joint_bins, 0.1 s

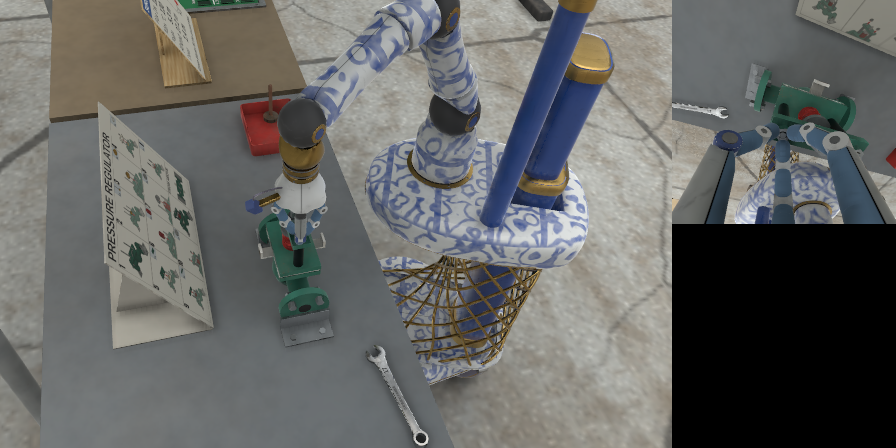R joints -50 23 7 85 -3 73 135, 334 399 221, 0 0 -100, 21 -98 -1, 11, tips 0 -15 146, 10 7 145, -13 6 147. Torso joints 528. Base. Camera 222 1095 1063, 4 -65 -76, -99 -14 7

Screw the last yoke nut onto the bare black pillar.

123 128 121 127 131 128 163 0 128 128 128 128 128 128 128 128 128 128 128 128 128
